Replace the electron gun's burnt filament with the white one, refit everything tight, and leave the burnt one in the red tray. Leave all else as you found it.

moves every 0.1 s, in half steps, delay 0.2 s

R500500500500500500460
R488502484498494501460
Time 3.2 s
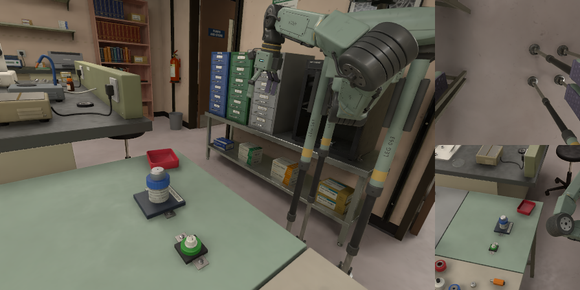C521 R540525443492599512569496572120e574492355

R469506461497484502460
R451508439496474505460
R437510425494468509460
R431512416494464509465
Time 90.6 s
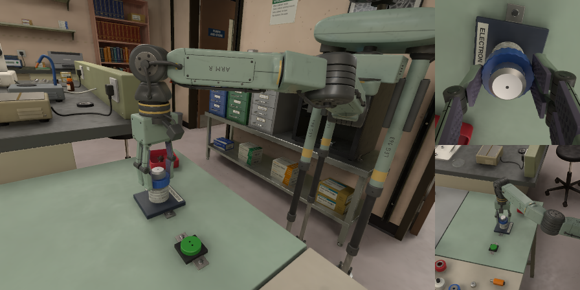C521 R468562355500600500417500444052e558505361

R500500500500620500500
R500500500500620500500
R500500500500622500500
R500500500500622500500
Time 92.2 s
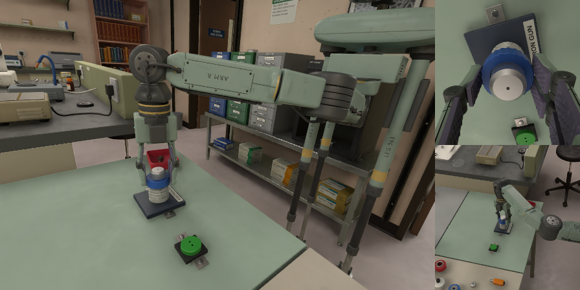C521 R468563355500600500599500514052e557512359

R500500500500620500500
R500500500500622500500
R500500500500624500500
R500500500500612500500
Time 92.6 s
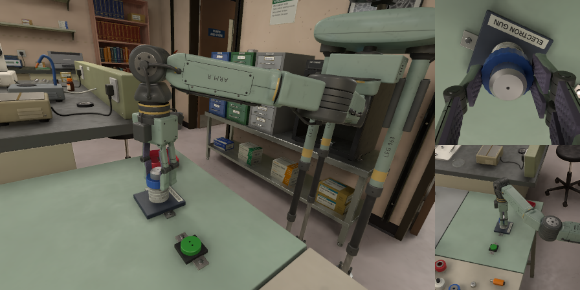C521 R468563355500600500573500432052e557514359

R500500500500570500500
R500500500500528500500
hold
hold
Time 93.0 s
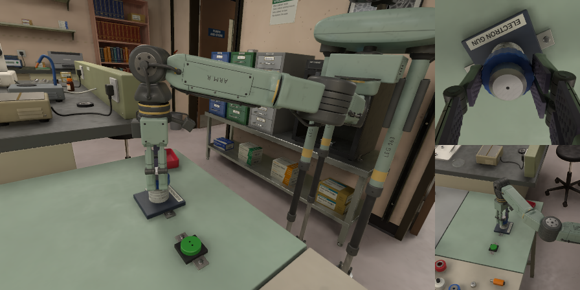C521 R468563355500600500517500401052e557514359

R500500500500498500512
hold
hold
R500500500500492500500
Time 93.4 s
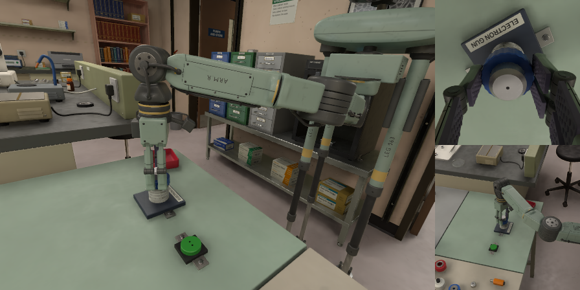C521 R468563355500600500516500401052e557514359

R500500500500450500500
R500500500500404500500
R500500500500384500500
R500500500500378500500
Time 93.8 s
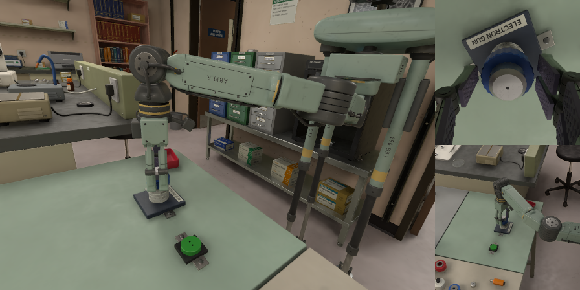C521 R468563355500600500540500408064e557514359

R500500500500378500500
R500500500500378500500
R500500500500380500500
R500500500500378500500
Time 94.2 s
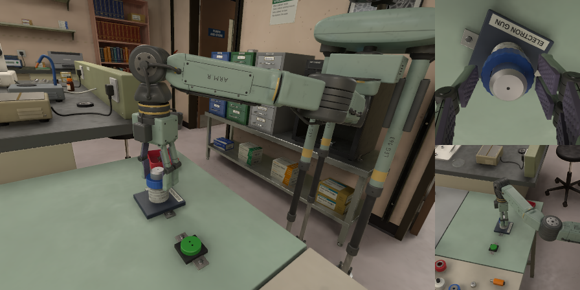C521 R468563355500600500596500474064e557513359

R500500500500380500500
R500500500500378500500
R500500500498376501500
R500498500498380501500
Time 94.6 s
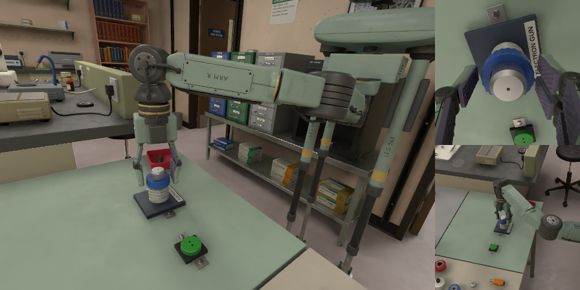C521 R468563355500600500581500559064e557511359

R500498500500380500500
R500500500500380500500
R500502500500378500500
R500500500500380500500
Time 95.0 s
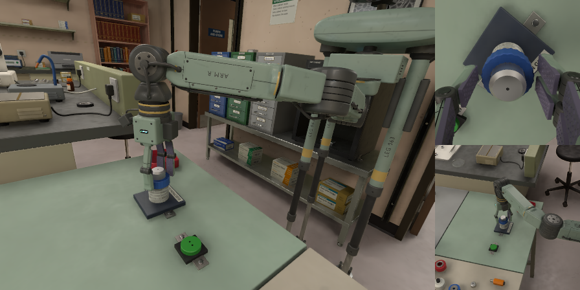C521 R468562355500600500504500600064e557510360

R500498500500380500500
R500500500500378500500
R500500500500380500500
R501500502500380500500
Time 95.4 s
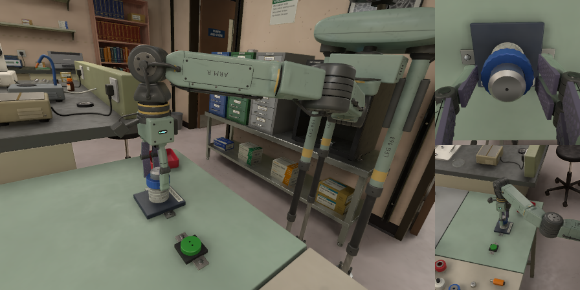C521 R468562355501600500425501566064e557508360

R500500500500378500500
R500500500500378500500e500498500
R500500500500378500500
R500500500500378500500
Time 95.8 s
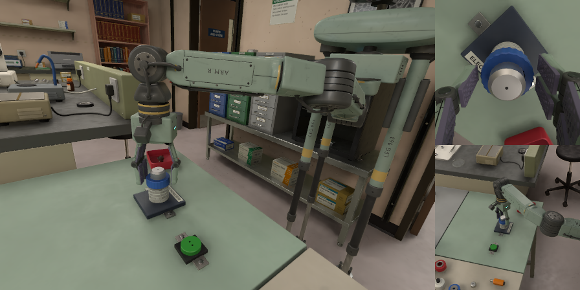C521 R468563355500600500401500483064e558506361

R500500500500378500500
R500500500500386500460
R500500500500428500460
R500498500500470500460
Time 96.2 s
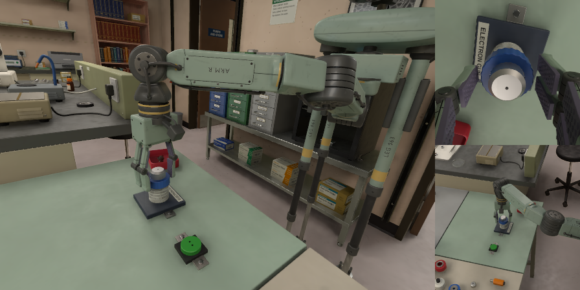C521 R468563355500600500451500413064e558504361

R500500500500494500460
R500500500500500500460
R500500500500502500490
R500500500500500500490
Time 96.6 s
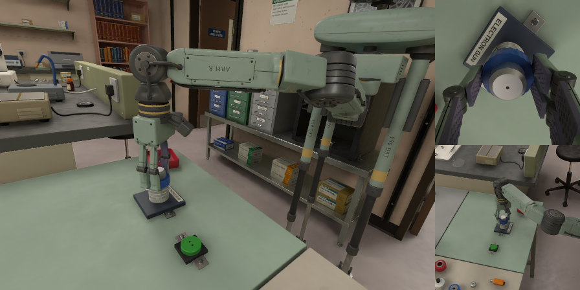C521 R468562355500600500472500404052e558504361

R500500500500500500490
hold
hold
hold
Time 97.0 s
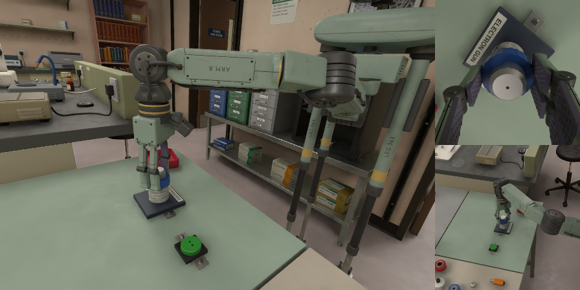C521 R468562355500600500472500404052e558504361

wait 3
R500502500500550500500
R500502500500600500500
R500502500500620500500
R500502500500622500500
R500502500500620500500
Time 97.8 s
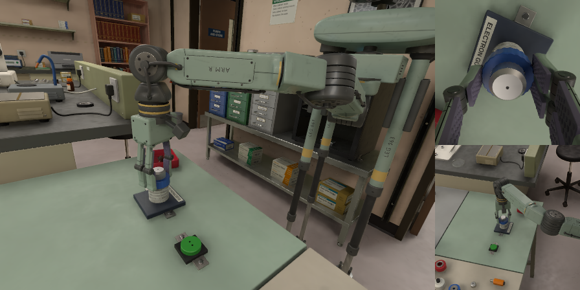C521 R468562355500600500431500427052e558505361

R500502500500622500500
R500502500500622500500
R500502500500622500500
R500502500500622500500
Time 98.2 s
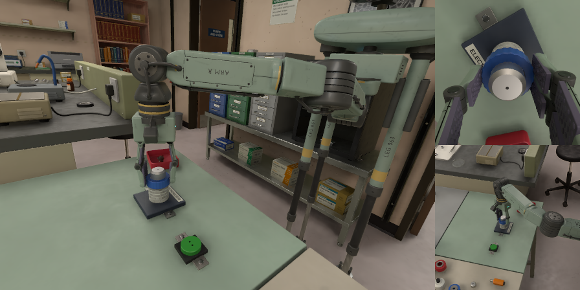C521 R468563355500600500400500496052e558507360

R500502500500622500500
R500502500500622500500
R498502501500622500500
R498502501500624500500
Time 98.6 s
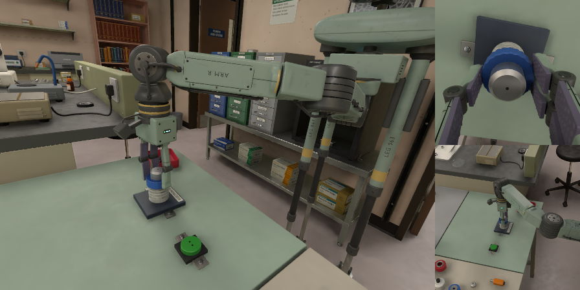C521 R468563355500600500443500582052e558510360

R498502501500622500500
R498502501500624500500
R498502501500624500500
R498502501500622500500
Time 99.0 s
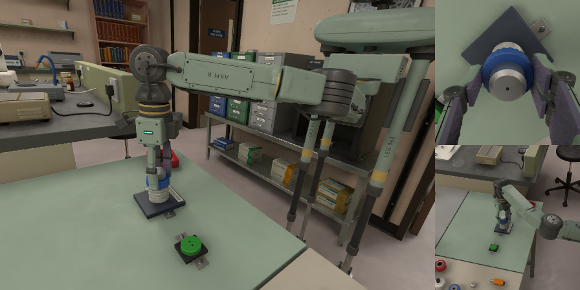C521 R468563355500600500529500596052e558511359

R498502501500622500500
R498502501500620500500
R498502501500622500500
R500502500500624500500
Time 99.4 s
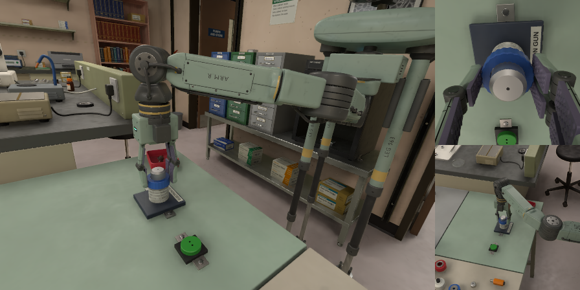C521 R468563355500600500593500538052e558512359

R500502500500622500500
R500502500500622500500
R500500500500484500500
R499500498500436500500
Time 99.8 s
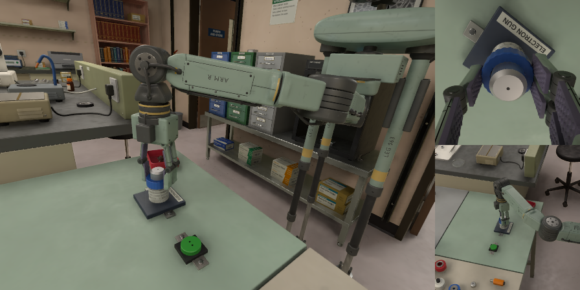C521 R468563355500600500588500452052e557514359

hold
hold
hold
R499500498500526500500
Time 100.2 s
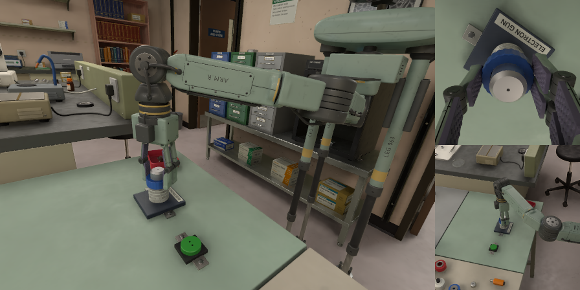C521 R468563356500600500594500467052e557513359

R499500498500552500500
R499500498500566500500
R499500498500568500500
R499500498500568500500
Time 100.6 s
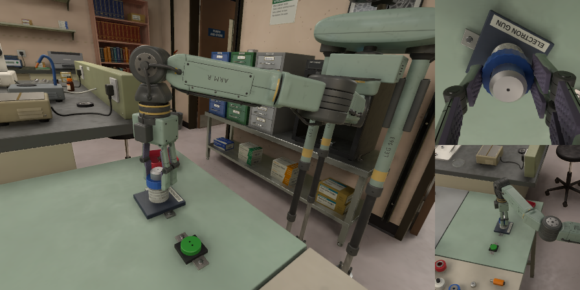C521 R468563356500600500584500446052e557514359

R498500497498568501500
R500500500498544501500
R499500498500520500500
R499500498
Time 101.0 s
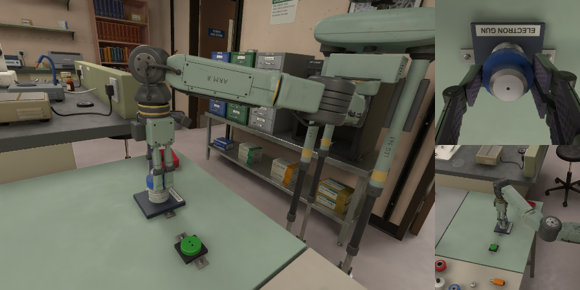C521 R468563355500600500553500415052e557514359

hold
R500500500500500500500
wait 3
R500500500500500500514
hold
